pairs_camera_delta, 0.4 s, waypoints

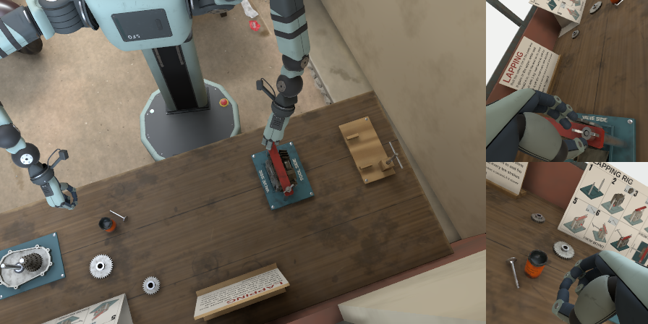R -507 113 1260, 39 24 89, 10 95 -30, 0, tips 14 33 90, 17 42 91, 6 37 57, -8 35 51. L 83 -73 1241, 3 29 96, 35 -90 26, 22, tips 12 -22 104, 21 -57 106, 5 -56 105, -8 -33 54. Base. Camera 1335, -2 -31 -95

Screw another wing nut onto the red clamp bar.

R: position x=-1 y=+0 z=+0 thumb thumb_x=+1 thumb_y=+3 thumb_z=-1 index index_x=+0 index_y=-2 index_z=-1 middle middle_x=+0 middle_y=+0 middle_z=+0 ring ring_x=+0 ring_y=+0 ring_z=+0 | L: position x=+0 y=+0 z=-1 rotation rx=-1.1 ry=-13.2 rz=-43.9 grip=+1 thumb thumb_x=+0 thumb_y=+1 thumb_z=+0 index index_x=+0 index_y=+0 index_z=+0 middle middle_x=+0 middle_y=-1 middle_z=+0 ring ring_x=+0 ring_y=+0 ring_z=+2 | base forward=+0 left=+0 turn_left=+0.0
